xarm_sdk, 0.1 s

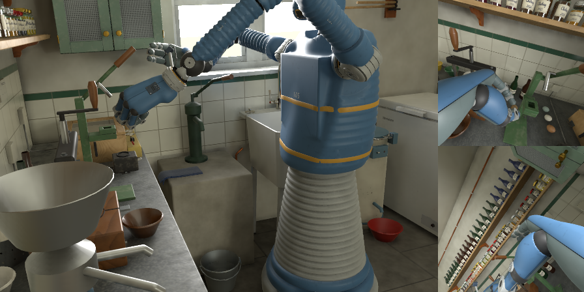R 653 -209 519, 31 95 7, 90 -32 28, 154, tips 26 -17 196, 37 167 198, 7 168 200, -22 168 194. L 899 162 322, 27 -62 -74, -91 -42 3, 1, tips 37 -58 198, 38 -100 199, 11 -70 120, -18 -65 107. Camera 1000 1572 637, -28 -91 -30, -95 30 -4
right.set_servo_cartesian([653.0, -209.0, 519.3, 76.0, -73.1, 175.2])
right.set_gripper_position(850)
right.move_thumb(26.4, -17.4, 196.4)
right.move_index(37.1, 167.1, 198.5)
right.move_middle(7.0, 167.9, 199.6)
right.move_ring(-22.0, 168.4, 193.7)
left.set_servo_cartesian([898.7, 162.5, 322.1, 177.5, -42.6, -63.2])
left.set_gripper_position(6)
left.move_thumb(36.8, -58.0, 198.5)
left.move_index(37.9, -100.1, 198.9)
left.move_middle(10.9, -69.9, 119.9)
left.move_ring(-18.5, -64.5, 106.9)

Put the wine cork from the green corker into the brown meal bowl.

right.set_servo_cartesian([653.7, -207.5, 519.2, 76.3, -73.0, 175.0])
right.move_thumb(26.3, -17.3, 196.4)
right.move_middle(7.0, 167.8, 199.6)
right.move_ring(-22.1, 168.4, 193.7)
left.set_servo_cartesian([899.7, 214.6, 287.1, 176.5, -41.7, -58.1])
left.set_gripper_position(0)
left.move_thumb(38.4, -70.3, 194.6)
left.move_index(38.0, -90.7, 195.6)
left.move_ring(-18.5, -64.5, 107.1)
